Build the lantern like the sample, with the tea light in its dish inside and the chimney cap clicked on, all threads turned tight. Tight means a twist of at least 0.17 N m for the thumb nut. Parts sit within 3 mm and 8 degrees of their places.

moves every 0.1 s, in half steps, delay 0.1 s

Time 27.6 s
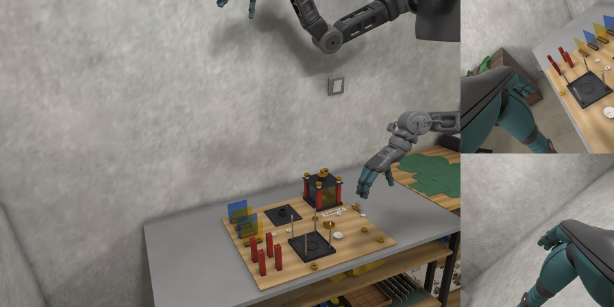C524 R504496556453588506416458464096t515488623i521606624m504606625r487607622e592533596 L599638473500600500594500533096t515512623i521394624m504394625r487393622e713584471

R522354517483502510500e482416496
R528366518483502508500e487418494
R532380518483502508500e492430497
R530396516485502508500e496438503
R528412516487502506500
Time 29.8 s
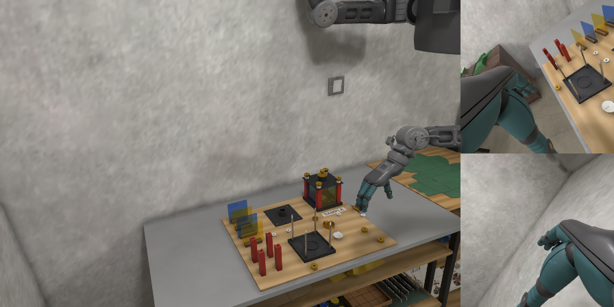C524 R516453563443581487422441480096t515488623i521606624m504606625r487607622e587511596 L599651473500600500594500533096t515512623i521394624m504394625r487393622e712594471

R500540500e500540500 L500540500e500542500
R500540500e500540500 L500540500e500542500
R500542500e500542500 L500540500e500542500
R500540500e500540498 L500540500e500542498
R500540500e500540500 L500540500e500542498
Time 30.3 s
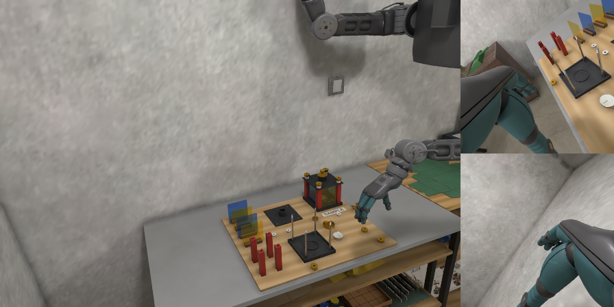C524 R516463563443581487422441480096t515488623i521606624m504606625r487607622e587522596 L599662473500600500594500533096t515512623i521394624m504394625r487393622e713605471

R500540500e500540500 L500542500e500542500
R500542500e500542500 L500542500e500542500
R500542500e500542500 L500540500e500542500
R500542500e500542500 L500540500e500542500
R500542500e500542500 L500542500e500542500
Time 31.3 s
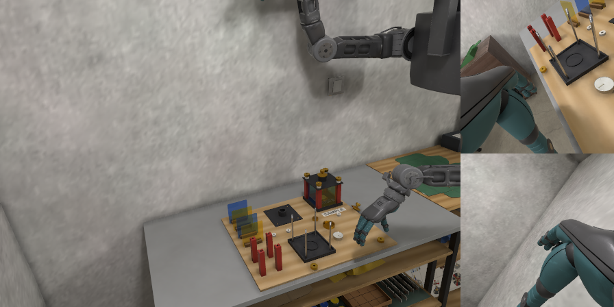C524 R516484563443581486422441480096t515488623i521606624m504606625r487607622e587543595 L599683473500600500594500533096t515512623i521394624m504394625r487393622e713628471

hold
hold
hold
hold
R500502500
R500504500 L500500500
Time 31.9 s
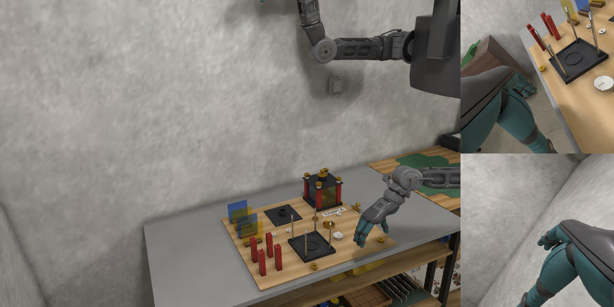C524 R516485563443581486422441480096t515488623i521606624m504606625r487607622e587544595 L599683473500600500594500533096t515512623i521394624m504394625r487393622e713630471

R500506500
R500512500e500510500 Le500510500
R500516500e500516500 L500500500e500518498
R500520500e500520500 Le500522498
R500522500e500522500 Le501524496
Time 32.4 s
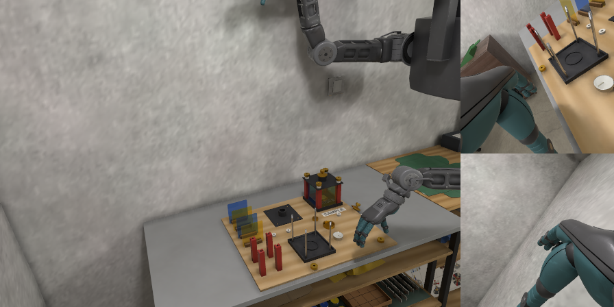C524 R516488563443581487422441481096t515488623i521606624m504606625r487607622e587547595 L599684473500600500594500533096t515512623i521394624m504394625r487393622e713632471

R500528500e500528500 L500498500e501528496
R500532500e500532500 Le499532496
R500534500e500534500 Le499534496
R500538500e500538500 Le497538496
R500540500e500540500 Le497540496
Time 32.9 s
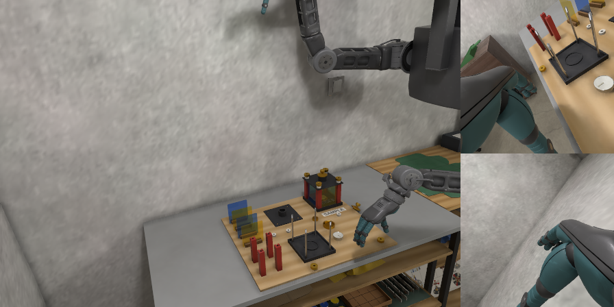C524 R516496563443581486422441480096t515488623i521606624m504606625r487607622e587554595 L599683473500600500594500533096t515512623i521394624m504394625r487393622e713639470

R500542500e500542500 Le494542497
R500544500e500544500 Le492542497
R500546500e500546500 Le492542497
R500546500e500546500 L500500498e491542495
R500546500e500546500 Le491542495
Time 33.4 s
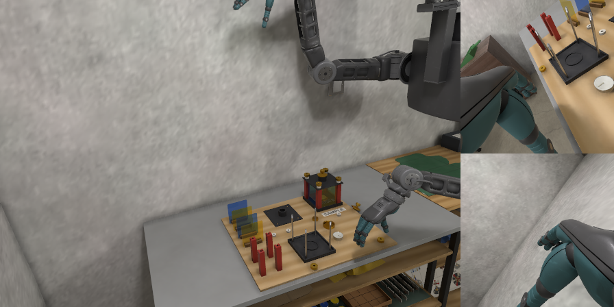C524 R516507563443581486422441480096t515488623i521606624m504606625r487607622e587566595 L599683473500600500594500533096t515512623i521394624m504394625r487393622e711650469

R500546500e500546500 Le488542496
R500546500e500546500 Le488542496
R500544500e500544500 Le486542496
R500542500e500542500 Le484542498
R500538500e500540500 Le484542498
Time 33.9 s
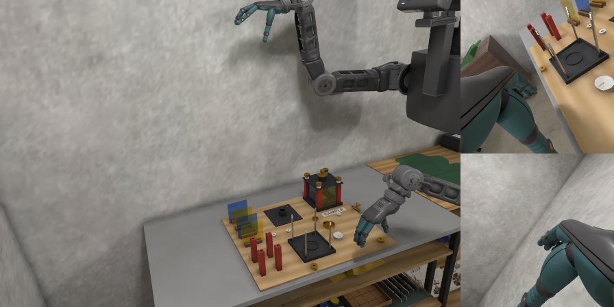C524 R516519563443581486422441480096t515488623i521606624m504606625r487607622e587578595 L599683473500600500594500533096t515512623i521394624m504394625r487393622e708661468

R500536500e500536500 Le482542498
R500534500e500534500 Le480542497
R500532500e500532500 Le482536498
R500528500e500528500 Le486528498
R500524500e500524500 L500502500e490522499
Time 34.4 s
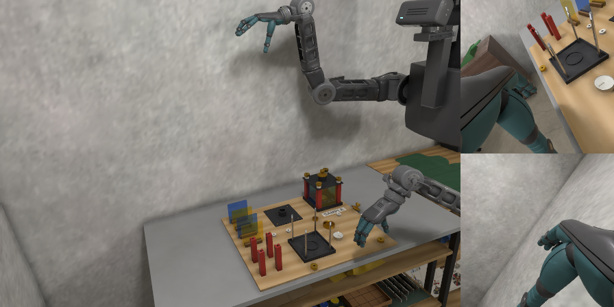C524 R516528563443581487422441481096t515488623i521606624m504606625r487607622e587587595 L599683473500600500594500533096t515512623i521394624m504394625r487393622e704672467

R500520500e500520500 Le492518499
R500516500
R500510500e500510500 Le494508499
hold
hold
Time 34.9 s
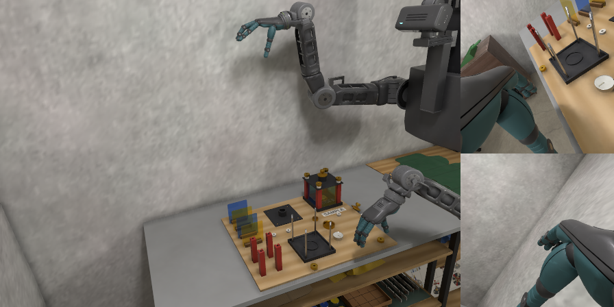C524 R516533563443581486422441481096t515488623i521606624m504606625r487607622e587592595 L599683473500600500594500533096t515512623i521394624m504394625r487393622e702676467

hold
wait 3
Li501500500r500513502
Li502500500m501500500r501546492
Lm502500500r502561468
Li502500500r502551450
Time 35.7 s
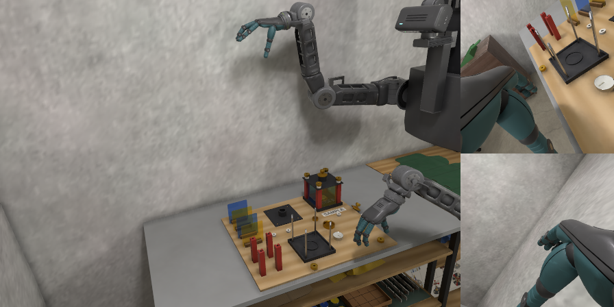C524 R516532563443581486422441480096t515488623i521606624m504606625r487607622e587592595 L599683473500600500594500533096t515512623i522395624m504394625r488424620e702676467

Lr502523457
hold
Lr501501492
Lr500500495
L498500502t500499500r500499496
